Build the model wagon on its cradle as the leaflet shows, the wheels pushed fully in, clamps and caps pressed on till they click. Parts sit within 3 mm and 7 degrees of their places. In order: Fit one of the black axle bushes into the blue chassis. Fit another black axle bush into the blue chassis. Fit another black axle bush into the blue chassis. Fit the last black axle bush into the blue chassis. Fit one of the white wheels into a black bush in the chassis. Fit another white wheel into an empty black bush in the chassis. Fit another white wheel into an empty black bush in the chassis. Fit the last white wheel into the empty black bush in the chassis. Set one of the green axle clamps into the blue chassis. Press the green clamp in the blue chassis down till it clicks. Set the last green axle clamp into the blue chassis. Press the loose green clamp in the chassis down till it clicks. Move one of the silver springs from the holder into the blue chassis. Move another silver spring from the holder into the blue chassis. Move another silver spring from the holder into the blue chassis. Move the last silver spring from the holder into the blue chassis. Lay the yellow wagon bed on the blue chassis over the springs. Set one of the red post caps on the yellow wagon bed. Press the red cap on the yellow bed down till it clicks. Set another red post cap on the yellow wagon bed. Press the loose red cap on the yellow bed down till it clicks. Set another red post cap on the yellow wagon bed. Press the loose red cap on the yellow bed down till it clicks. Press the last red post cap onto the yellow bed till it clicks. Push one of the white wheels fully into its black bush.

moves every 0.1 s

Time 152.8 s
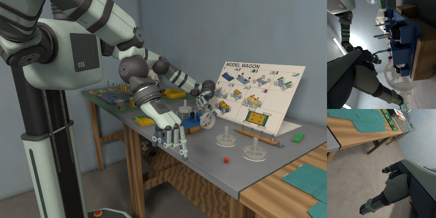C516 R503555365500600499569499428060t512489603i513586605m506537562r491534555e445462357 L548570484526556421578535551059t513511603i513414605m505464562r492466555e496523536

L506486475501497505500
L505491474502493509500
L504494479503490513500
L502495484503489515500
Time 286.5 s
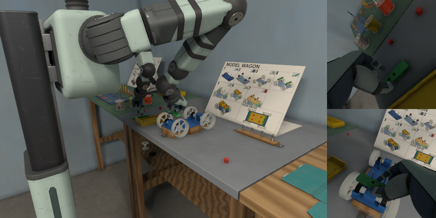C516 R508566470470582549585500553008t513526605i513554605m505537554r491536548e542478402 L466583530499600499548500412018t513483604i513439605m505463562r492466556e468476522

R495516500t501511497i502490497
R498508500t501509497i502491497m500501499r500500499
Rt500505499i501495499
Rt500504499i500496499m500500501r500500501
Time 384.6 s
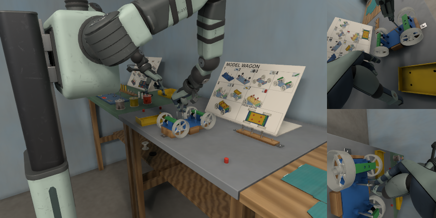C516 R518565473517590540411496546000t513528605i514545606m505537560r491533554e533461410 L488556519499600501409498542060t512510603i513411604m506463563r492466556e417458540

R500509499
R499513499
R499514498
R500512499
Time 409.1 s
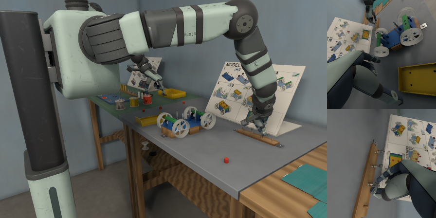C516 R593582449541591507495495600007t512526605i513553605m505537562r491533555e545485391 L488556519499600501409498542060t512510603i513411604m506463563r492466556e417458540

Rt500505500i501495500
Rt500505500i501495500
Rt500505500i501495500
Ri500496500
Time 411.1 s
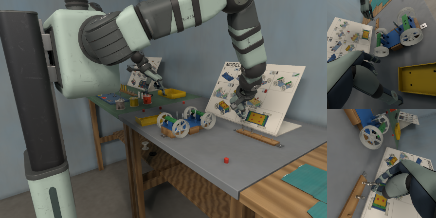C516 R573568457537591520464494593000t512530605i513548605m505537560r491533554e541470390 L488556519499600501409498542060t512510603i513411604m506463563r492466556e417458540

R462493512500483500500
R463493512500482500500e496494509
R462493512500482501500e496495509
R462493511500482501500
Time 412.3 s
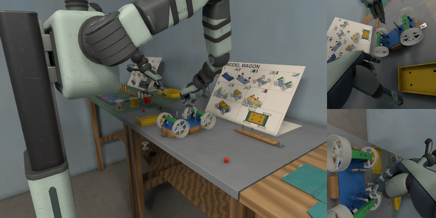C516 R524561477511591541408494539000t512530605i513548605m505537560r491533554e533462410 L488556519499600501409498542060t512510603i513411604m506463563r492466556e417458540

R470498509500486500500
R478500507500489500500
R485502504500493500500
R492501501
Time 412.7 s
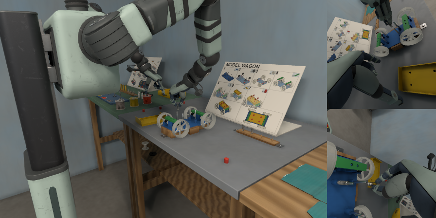C516 R514561481505591541403495523000t512530605i513548605m505537560r491533554e530462417 L488556519499600501409498542060t512510603i513411604m506463563r492466556e417458540

R497500499500499500500
hold
hold
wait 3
R501500498
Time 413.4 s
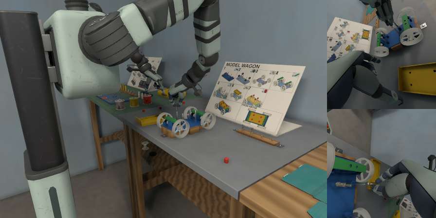C516 R513561481504591541403495522000t512530605i513548605m505537560r491533554e530462418 L488556519499600501409498542060t512510603i513411604m506463563r492466556e417458540

hold
hold
hold
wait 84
R500501499502500502500
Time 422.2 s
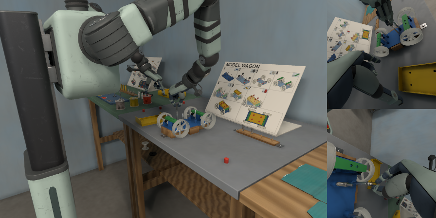C516 R513561481504591542403494522000t512530605i513548605m505537560r491533554e530462418 L488556519499600501409498542060t512510603i513411604m506463563r492466556e417458540

R500504499502500503500
R500505498501500502500
R500505498
R500505499
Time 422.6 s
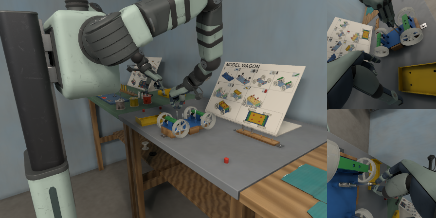C516 R514564481501590543403491522000t512530605i513548605m505537560r491533554e532465417 L488556519499600501409498542060t512510603i513411604m506463563r492466556e417458540

R499504499
R499502499
hold
hold
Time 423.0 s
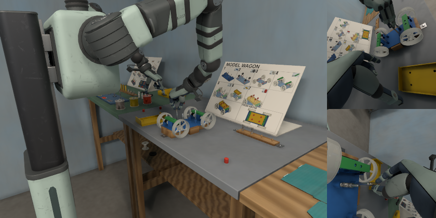C516 R513565481502590543403491522000t512530605i513548605m505537560r491533554e532466418 L488556519499600501409498542060t512510603i513411604m506463563r492466556e417458540

hold
hold
hold
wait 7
R500504499
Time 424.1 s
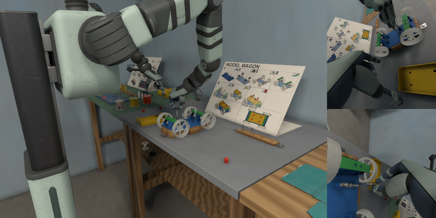C516 R513565481502590543403491522000t512530605i513548605m505537560r491533554e532466418 L488556519499600501409498542060t512510603i513411604m506463563r492466556e417458540

R500509499
R500513498
R499514498
R499512499
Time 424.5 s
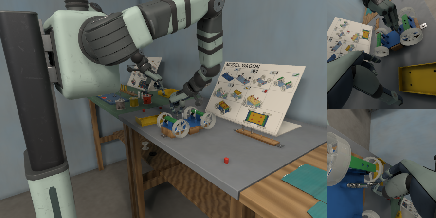C516 R513570481502590543403491522000t512530605i513548605m505537560r491533554e533471420 L488556519499600501409498542060t512510603i513411604m506463563r492466556e417458540

R500509499
hold
R499501498
hold
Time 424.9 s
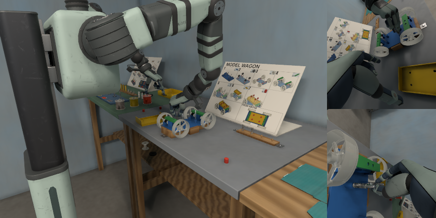C516 R513572481502590543403491522000t512530605i513548605m505537560r491533554e533473420 L488556519499600501409498542060t512510603i513411604m506463563r492466556e417458540

hold
R500499499
hold
hold
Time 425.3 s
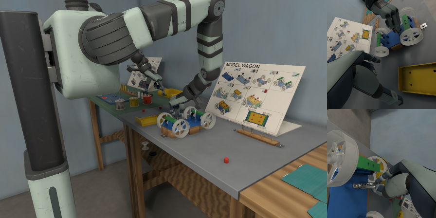C516 R513572481502590543403491522000t512530605i513548605m505537560r491533554e533473420 L488556519499600501409498542060t512510603i513411604m506463563r492466556e417458540

hold
hold
hold
hold
hold
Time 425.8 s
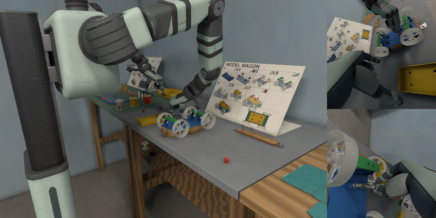C516 R513572481502590543403491522000t512530605i513548605m505537560r491533554e533473420 L488556519499600501409498542060t512510603i513411604m506463563r492466556e417458540

hold
hold
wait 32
Rt501502499r500501499
Rt500501500i500499500
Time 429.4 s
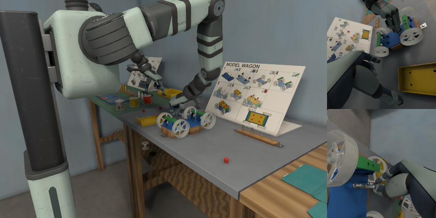C516 R513572481502590543403491522000t513530604i513548605m505537560r491534554e533473420 L488556519499600501409498542060t512510603i513411604m506463563r492466556e417458540

Rt499500500i500501500r500499500
Rt500499500r500499501
Rt500499500i500501500
Rt500498500i500501500
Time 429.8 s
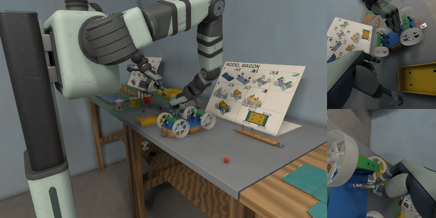C516 R513572481502590543403491522002t512529605i513549606m505537560r491533554e533473420 L488556519499600501409498542060t512510603i513411604m506463563r492466556e417458540

Rt500498500i500502500
Rt500495500i499505500
Rt500495500i499506500m500500501
Rr500500501
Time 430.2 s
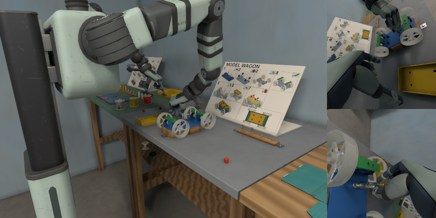C516 R513572481502590543403491522009t512525605i513554605m505537561r491533554e533473420 L488556519499600501409498542060t512510603i513411604m506463563r492466556e417458540

Rm500500502
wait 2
R500496499
R500490499
R499485499
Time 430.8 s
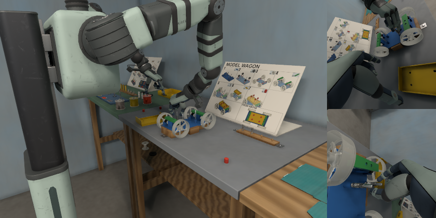C516 R514571481502590543403491522010t512523605i512556606m505537562r491533555e533471420 L488556519499600501409498542060t512510603i513411604m506463563r492466556e417458540

R499484498
R506484497500503500500e503491489
R515483495500507500500
R524487492500512500500
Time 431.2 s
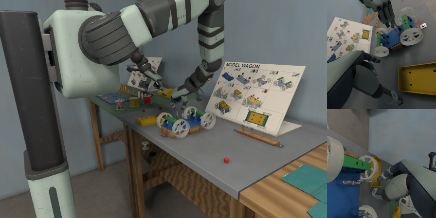C516 R517563480504590543404491527010t512523605i512556606m505537562r491533555e533466415 L488556519499600501409498542060t512510603i513411604m506463563r492466556e417458540

R530494490500516500500
R533498490500518500500
R534501490499518500500
R534503490499517500500
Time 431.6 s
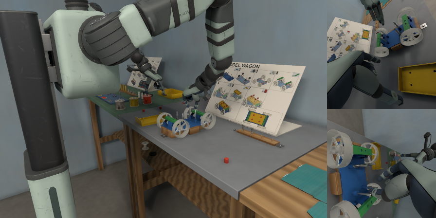C516 R531562476514591540414492550011t512523605i512556606m505537562r491533555e536465406 L488556519499600501409498542060t512510603i513411604m506463563r492466556e417458540

R534504490500517499500
R534505490500518499500
R534506490499518500500
R533507490499518500500
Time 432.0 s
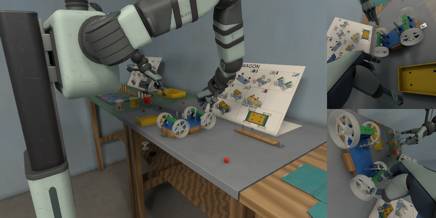C516 R546565471525591534430492571011t512523605i512556606m505537562r491533555e539467400 L488556519499600501409498542060t512510603i513411604m506463563r492466556e417458540

R533507491499518500500
R534507491500518499500
R534508491500518499500
R534508491499517500500
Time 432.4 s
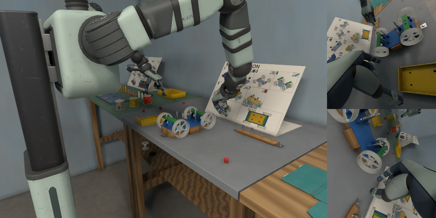C516 R562568466533591525452493588011t512523605i512556606m505537562r491533555e541470396 L488556519499600501409498542060t512510603i513411604m506463563r492466556e417458540

R533508491499517500500
R533509491499518499500
R533510491500518499500
R531510492500516499500
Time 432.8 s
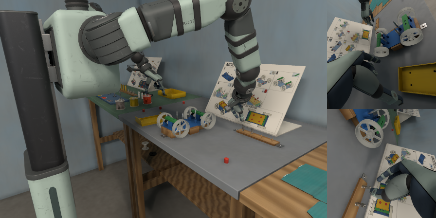C516 R577573461539591514477494597011t512523605i512556606m505537562r491533555e542475395 L488556519499600501409498542060t512510603i513411604m506463563r492466556e417458540

R527509493500514499500
R521508494499511500500
R514507495499508500500
R507505497
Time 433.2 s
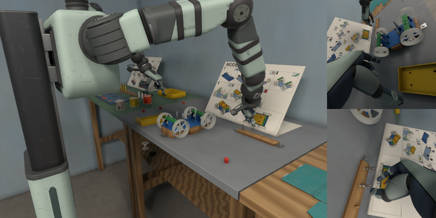C516 R587577458540591507494495600011t512523605i512556606m505537562r491533555e543479396 L488556519499600501409498542060t512510603i513411604m506463563r492466556e417458540

hold
hold
hold
hold
hold
R499499500
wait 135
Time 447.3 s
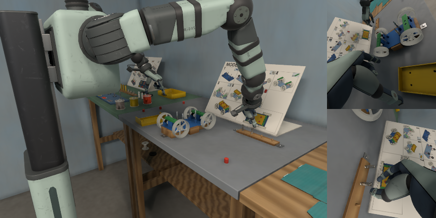C516 R587577458541591506495495600011t512523605i512556606m505537562r491533555e543480396 L488556519499600501409498542060t512510603i513411604m506463563r492466556e417458540

R499504499501501500500e502508498
R499508499
R499510499
R499509499
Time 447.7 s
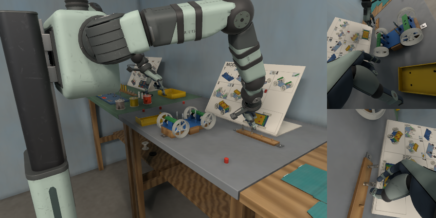C516 R587580458541591507496494600011t512523605i512556606m505537562r491533555e544483395 L488555519499600501409498542060t512510603i513411604m506463563r492466556e417458540

R500506499
R499504499
hold
hold
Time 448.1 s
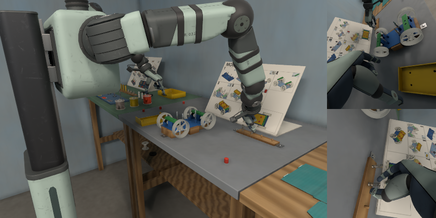C516 R587583458541591507496494600011t512523605i512556606m505537562r491533555e544484396 L488556519499600501409498542060t512510603i513411604m506463563r492466556e417458540

R500499500
hold
hold
hold
hold
hold
hold
hold
hold
hold
hold
R499499499
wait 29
Rt500501500i500499500
Rt501505500i501495500
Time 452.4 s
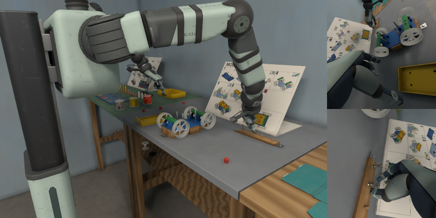C516 R587583458541591507496494600010t512524605i513555606m505537562r491533555e544484396 L488556519499600501409498542060t512510603i513411604m506463563r492466556e417458540

R500499499t501506500i501494500
Ri501494500
Rt500505500i500494500
Rt500505500i501494500
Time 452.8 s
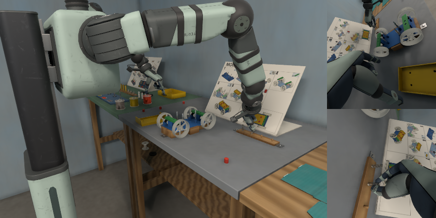C516 R588583458541591507496494600000t513530605i513549606m505537562r491533555e544485396 L488556519499600501409498542060t512510603i513411604m506463563r492466556e417458540

Rt500505500i501494500
Rt500502499i500497499m500500499r500501500
Ri500497498r500501499
R499498499m500500498
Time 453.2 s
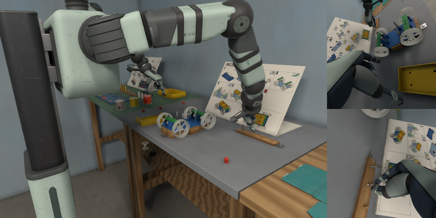C516 R587583458541591507496494600000t513530605i513547606m505537562r491534555e544485396 L488556519499600501409498542060t512511603i513411604m506463563r492466556e417458540

R499496499r500500499
R500494499
R499492499
R499490499
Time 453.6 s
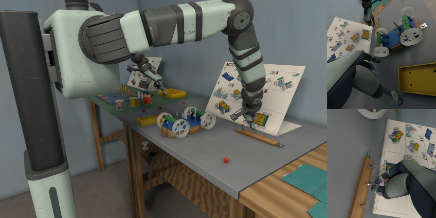C516 R587580458541591507496494600000t513530605i513547605m505537561r491534554e544483395 L488556519499600501409498542060t512511603i513411604m506463563r492466556e417458540

R499488500
R499486500
R499483499
R491482502500502500500
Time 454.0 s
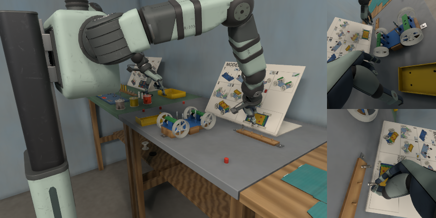C516 R587573458541591507496494600000t513530605i513547605m505537561r491534554e543478394 L488556519499600501409498542060t512511603i513411604m506463563r492466556e417458540

R479483508501506500500
R468484514500509500500
R460486517500511500500e491481513
R456487518500511499500e490484518
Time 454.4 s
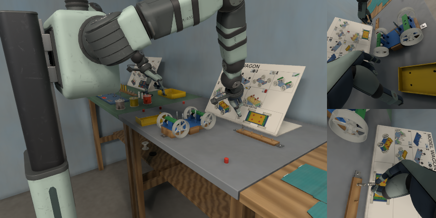C516 R573567465542591502510493599000t513530605i513547605m505537561r491534554e540469397 L488556519499600501409498542060t512510603i513411604m506463563r492466556e417458540

R456488517500512500500
R456489517499512500500
R456490517499512500500
R456490518500512500500
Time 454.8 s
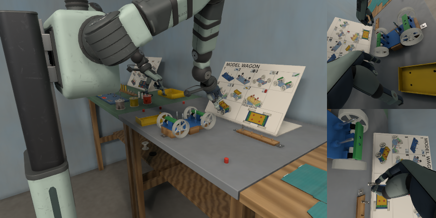C516 R554563474541591494528494596000t513530605i513547605m505537561r491534554e533462410 L488556519499600501409498542060t512510603i513411604m506463563r492466556e417458540

R456491517500512500500
R459493516500512500500
R465495514500511500500
R473498510500508500500e480506527
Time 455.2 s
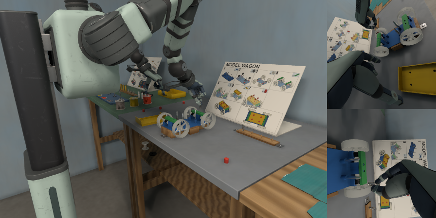C516 R537560482540591488543493590000t513530605i513547605m505537561r491534554e522460428 L488556519499600501409498542060t512510603i513411604m506463563r492466556e417458540

R482501505500506500500
R491502502
hold
R499499499
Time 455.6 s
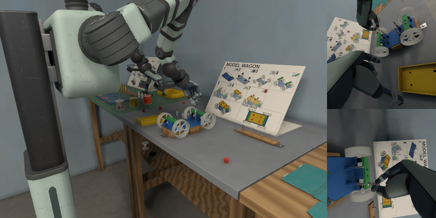C516 R534561483539591486546493588000t513530605i513547605m505537561r491534554e518462433 L488556519499600501409498542060t512510603i513411604m506463563r492466556e417458540

R499499498
hold
hold
hold
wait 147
